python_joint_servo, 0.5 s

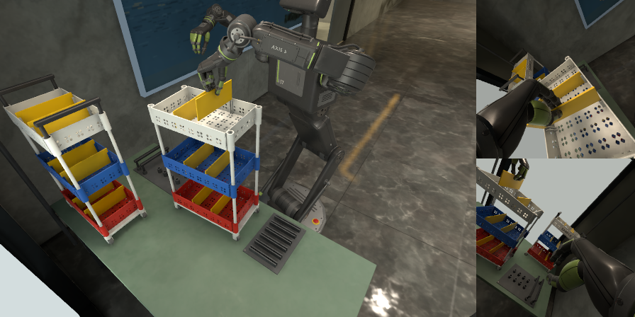R joints 102 125 -69 118 128 -67 -29, 273 -449 586, 36 17 -92, 83 39 39, 25, tips 15 27 124, 24 66 125, 6 67 125, -10 40 66, -22 39 60. L joints 121 33 -94 87 121 -66 -10, 489 49 630, 4 -1 -100, -42 91 -3, 0, tips 14 -40 124, 23 -54 126, 6 -55 125, -10 -44 55, -22 -42 50. Torso joints 469. Base. Camera 876 738 1002, -43 -63 -64, -81 58 -2
right.servo_j([1.776, 2.183, -1.196, 2.060, 2.239, -1.172, -0.506])
right.gripper.move(0.025)
right.move_thumb(0.015, 0.027, 0.124)
right.move_index(0.024, 0.066, 0.125)
right.move_middle(0.006, 0.067, 0.125)
right.move_ring(-0.010, 0.040, 0.066)
right.move_little(-0.022, 0.039, 0.060)
left.servo_j([2.113, 0.584, -1.639, 1.515, 2.106, -1.153, -0.182])
left.gripper.move(0.000)
left.move_thumb(0.014, -0.040, 0.124)
left.move_index(0.023, -0.054, 0.126)
left.move_middle(0.006, -0.055, 0.125)
left.move_ring(-0.010, -0.044, 0.055)
left.move_little(-0.022, -0.042, 0.050)
torso.move(0.469)
base.move(0.000, 0.000, 0.000)

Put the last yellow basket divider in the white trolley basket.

right.move_thumb(0.015, 0.026, 0.125)
right.move_little(-0.022, 0.039, 0.059)
left.servo_j([2.052, 0.599, -1.640, 1.525, 2.104, -1.131, -0.192])
left.move_thumb(0.016, -0.054, 0.120)
left.move_index(0.022, -0.045, 0.123)
left.move_middle(0.005, -0.048, 0.121)
